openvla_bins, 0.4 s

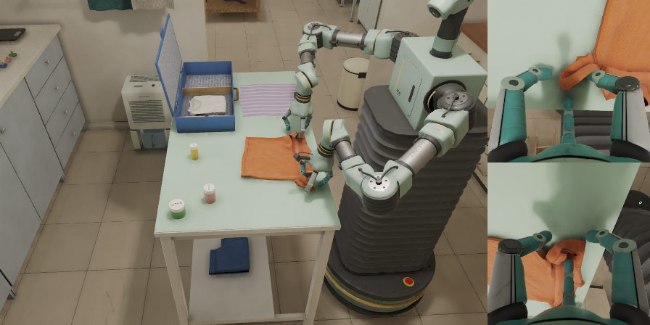R 226 -136 1639, -5 75 65, 92 29 -26, 60, tips 0 -38 147, 33 19 147, -33 19 147. L 240 71 1403, -22 71 67, -59 -64 49, 61, tips 0 38 147, 33 -19 146, -33 -19 147. Base. Camera 1855, -1 -75 -66

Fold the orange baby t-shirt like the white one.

128 124 126 128 128 128 108 128 128 128 128 128 128 128 128 128 128 126 124 128 128 128 108 128 128 128 128 128 128 128 128 128 128 128 128
